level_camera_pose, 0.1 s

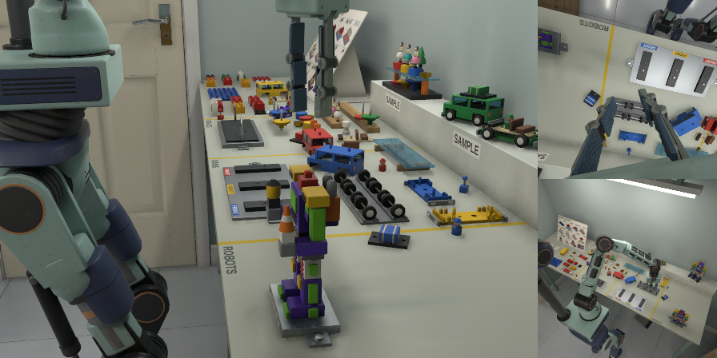R 59 163 855, 0 100 0, -58 0 82, 44. Base. Camera 349, 0 32 95, 100 1 0
R515541464500600500442500582044 B500500500

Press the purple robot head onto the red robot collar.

R514542479500600500429500570044
